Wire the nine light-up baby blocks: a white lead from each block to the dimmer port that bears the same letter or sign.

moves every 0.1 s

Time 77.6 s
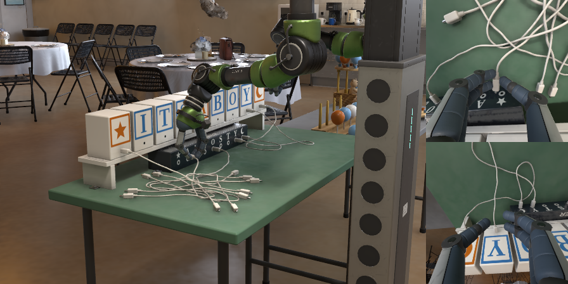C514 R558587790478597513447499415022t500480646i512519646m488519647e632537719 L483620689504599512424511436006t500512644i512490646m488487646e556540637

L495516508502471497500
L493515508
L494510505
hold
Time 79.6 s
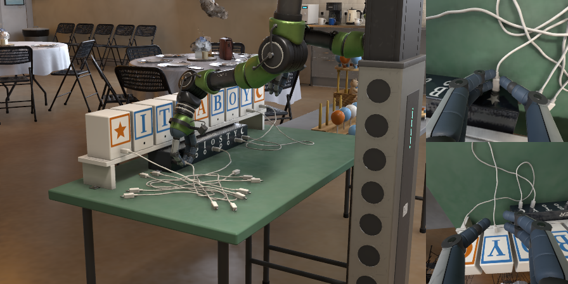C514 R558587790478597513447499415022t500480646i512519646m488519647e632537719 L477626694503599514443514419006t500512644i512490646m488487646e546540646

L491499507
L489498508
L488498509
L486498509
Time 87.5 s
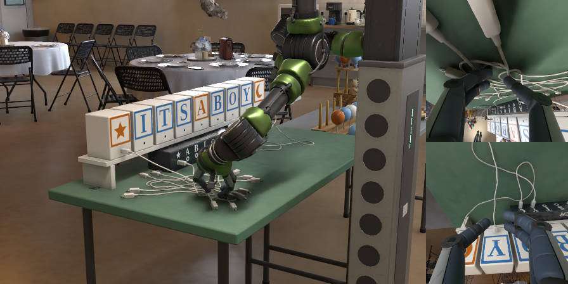C514 R558587790478597513447499415022t500480646i512519646m488519647e632537719 L501629632502582558402489518020t500520646i512484645m488481646e562539653

L518501484
L518501483i500495502
L519500483t500499499i500494502
L518500484
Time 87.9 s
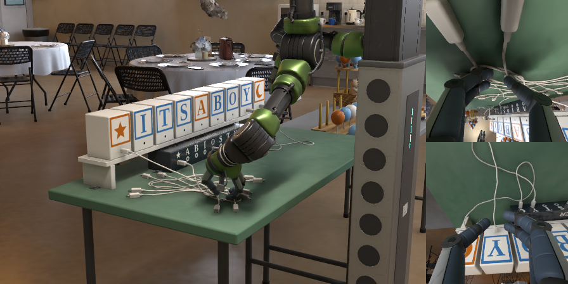C514 R558587790478597513447499415022t500480646i512519646m488519647e632537719 L507629627502582558402489518020t500520646i512485645m488481646e559539654

L517500485i500492502
L513499488i500492503
L507492494i500491503
L500483500
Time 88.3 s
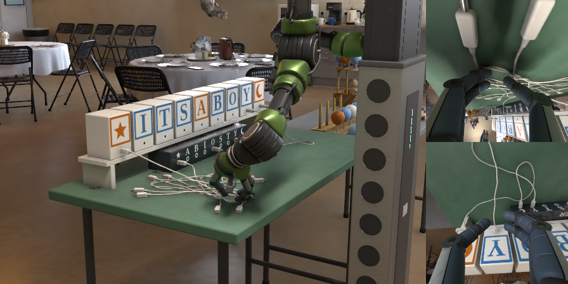C514 R558587790478597513447499415022t500480646i512519646m488519647e632537719 L511628623502582558402489518021t500519645i512481647m488481646e558539654

L497473504i500494501
L496468504
L498475504i500499500
Li500504499
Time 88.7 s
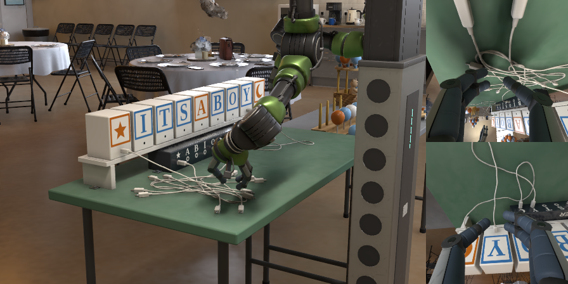C514 R558587790478597513447499415022t500480646i512519646m488519647e632537719 L510619624502582557402490518024t500519645i512476648m488481646e561538658

Li500505499
Li500505499
hold
L499500500500503500500
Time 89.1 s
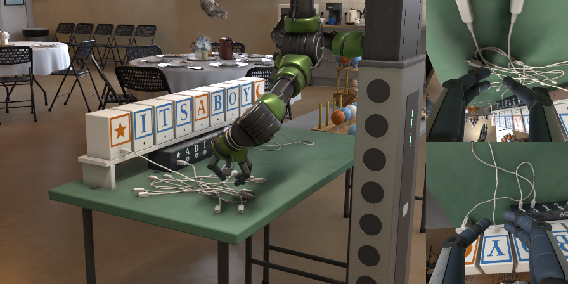C514 R558587790478597513447499415022t500480646i512519646m488519647e632537719 L510618624502582558402490518021t500519645i512481647m488481646e561538659

L495499505498517502500
L490499511496533505500
L486499516495545507500
L485499517494549509500
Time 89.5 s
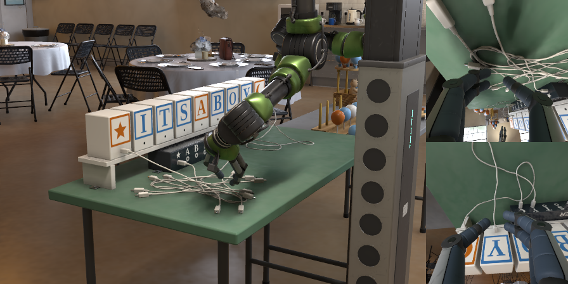C514 R558587790478597513447499415022t500480646i512519646m488519647e632537719 L507618627516584551413487548021t500519645i512481647m488481646e561539653

L484499518494549510500
L485498518493549510500
L486498519493549511500
L486498519492548511500
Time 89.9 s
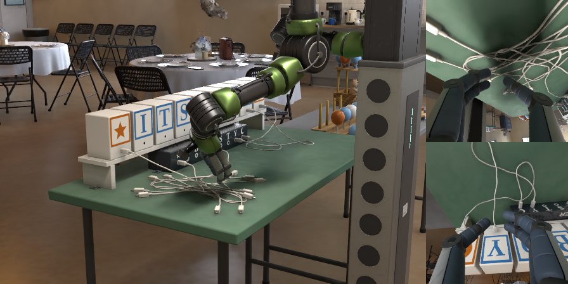C514 R558587790478597513447500415022t500480646i512519646m488519647e632537719 L502618633531591528458486590021t500519645i512481647m488481646e560540646

L487498519492548512500
L487498518492548512500
L488499518492548512500
L488499518491547512500
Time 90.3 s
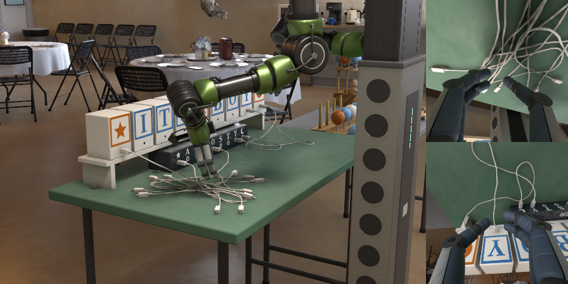C514 R558587790478597513447500415022t500480646i512519646m488519647e632537719 L497617639526597500517495598021t500519645i512481647m488481646e560540642

L488499518491547512500
L489499518491547512500
L489499518491548512500
L489499517490548511500
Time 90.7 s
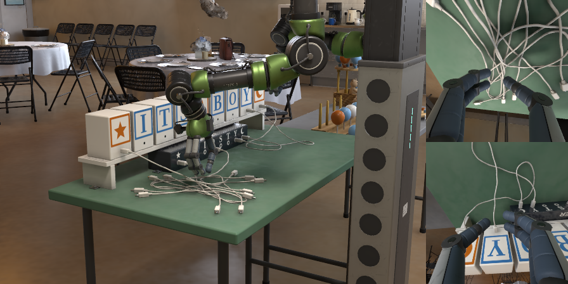C514 R558587790478597513447500415022t500480646i512519646m488519647e632537719 L492617644505598479567512573021t500519645i512481647m488481646e561540640

L488499517490549509500
L488499517490549507500
L488499517490550505500
L487499517489551504500
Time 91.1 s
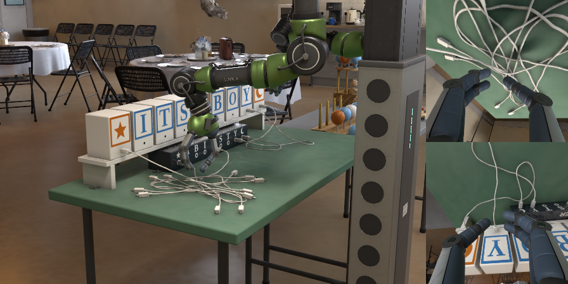C514 R558587790478597513447499415022t500480646i512519646m488519647e632537719 L487617650480594471594526520021t500519645i512481647m488481646e561540637

L487499517489552501500
L486499517490553498500
L486499517490553495500
L486499516491553493500
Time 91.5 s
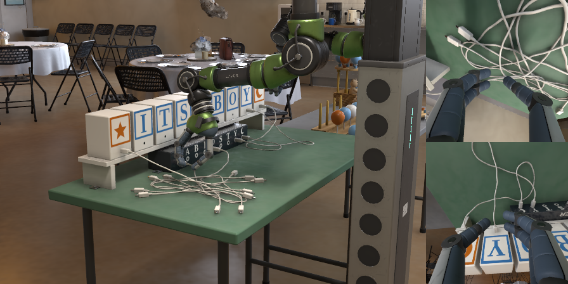C514 R558587790478597513447499415022t500480646i512519646m488519647e632537719 L481617656464591477587524457021t500519645i512481647m488481646e559540636

L486499516491553492500
L486500516492554491500
L486499516492554490500
L486499516493553490500
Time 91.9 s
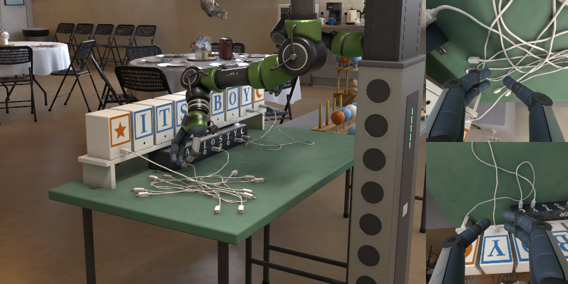C514 R558587790478597513447499415022t500480646i512519646m488519647e632537719 L476617662464593493544510411021t500519645i512481647m488481646e557540637

L486498516493553490500
L485499516494553489500
L485499516494553489500
L485499515494552488500
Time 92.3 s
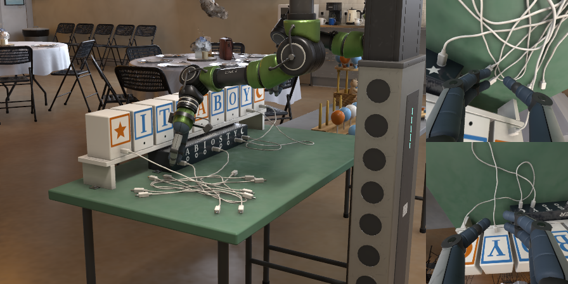C514 R558587790478597513447499415022t500480646i512519646m488519647e632537719 L470617668477597505482501402021t500519645i512481647m488481646e556540637

L485499515495551488500
L486498514496548488500
L490498510497533491500
L495499504498517496500
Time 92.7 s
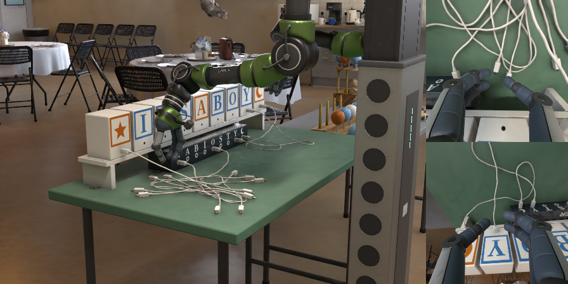C514 R558587790478597513447499415022t500480646i512519646m488519647e632537719 L465616673495600509433503426021t500519645i512481647m488481646e553540640

hold
hold
hold
hold
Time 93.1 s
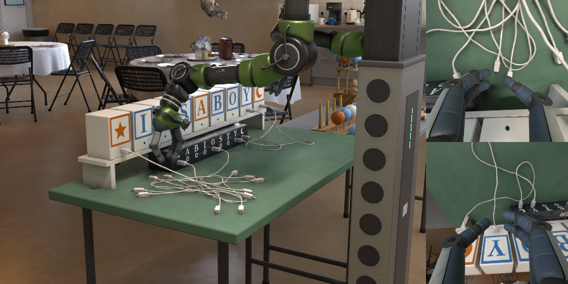C514 R558587790478597513447499415022t500480646i512519646m488519647e632537719 L465616673497600508429503429021t500519645i512481647m488481646e552540640

hold
L502510501501502499500
L504521503501503499500
L504528503500504499500
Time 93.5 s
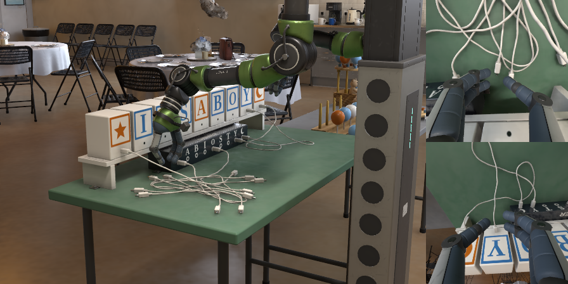C514 R558587790478597513447499415022t500480646i512519646m488519647e632537719 L465620674497600509428504430021t500519645i512481647m488481646e552540640

L504529502500504500500
L503525500
L504521497
L504513493
